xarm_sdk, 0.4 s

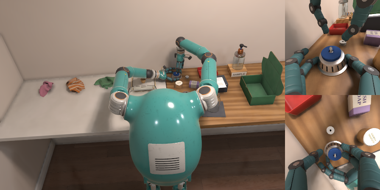R 642 -169 75, -1 -1 -100, -92 40 1, 47, tips 0 -33 145, 12 31 147, -12 31 147. L 645 -131 19, 24 -92 -31, -97 -21 -14, 78, tips 0 41 146, 12 -69 147, -12 -40 147. Base. Camera -953 37 1216, 76 5 -65, 0 -100 -8
right.set_servo_cartesian([641.8, -169.0, 75.4, 179.7, -1.0, -113.8])
right.set_gripper_position(316)
right.move_thumb(0.0, -32.9, 145.2)
right.move_index(11.5, 31.1, 146.6)
right.move_middle(-11.5, 31.0, 146.6)
left.set_servo_cartesian([645.2, -130.5, 18.7, -156.2, -70.0, -100.3])
left.set_gripper_position(528)
left.move_thumb(0.0, 40.8, 146.1)
left.move_index(11.5, -69.1, 146.8)
left.move_middle(-11.5, -40.3, 147.0)
base.move(0.0, 0.0, 0.0)

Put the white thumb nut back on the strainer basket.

right.set_servo_cartesian([631.9, -217.5, 66.1, 179.4, -0.6, -113.7])
right.move_thumb(0.0, -32.4, 145.2)
right.move_index(11.5, 31.9, 146.6)
right.move_middle(-11.5, 31.9, 146.5)
left.set_servo_cartesian([644.0, -131.2, 12.6, -156.1, -69.5, -100.5])
left.set_gripper_position(427)
left.move_thumb(0.0, 31.1, 145.1)
left.move_index(11.5, -69.0, 146.9)
left.move_middle(-11.5, -18.8, 143.7)
